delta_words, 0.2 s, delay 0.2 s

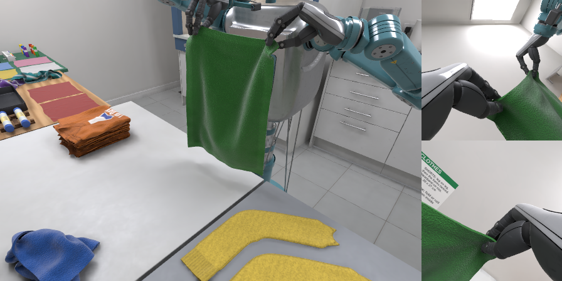R -41 100 697, -42 79 -44, -55 -61 -57, 0, tips 14 36 125, 21 50 125, 4 49 126. L 136 104 575, -85 52 9, 52 86 -5, 0, tips 15 -36 125, 22 -50 126, 4 -49 125. Base. Camera 1364, 0 54 84, 100 0 0

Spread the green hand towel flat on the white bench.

R right 1 tipaway 0t502515495i499491497m500496497 L right 1 away 1 tipaway 0t501486495i499510496m500503498
